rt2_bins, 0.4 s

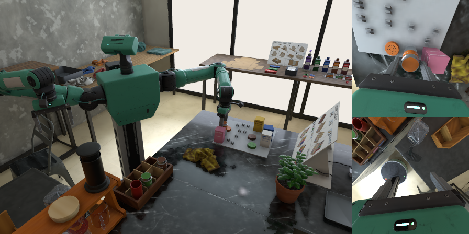R 384 -428 355, 0 0 -100, 0 -100 0, 110. L 394 459 92, -1 0 -100, 50 -87 0, 59. Base. Camera 1383 -400 863, -77 41 -49, 49 87 -3

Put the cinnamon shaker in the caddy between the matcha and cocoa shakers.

0 128 128 128 128 128 128 0 128 128 126 130 128 128 153 128 128 128
